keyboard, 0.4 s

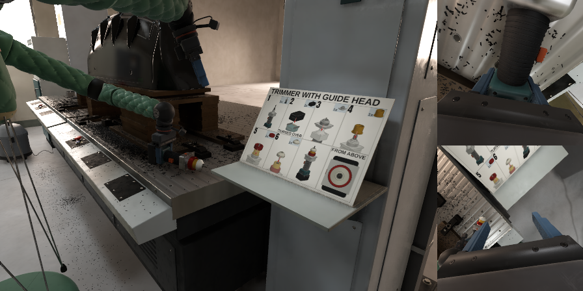R -47 58 824, 33 94 5, 15 0 -99, 90. L -241 415 1129, -6 100 4, -45 1 -89, 64. Base. Camera 461, 0 30 95, 100 0 0

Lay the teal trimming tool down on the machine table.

R> a2 w2 L> x10
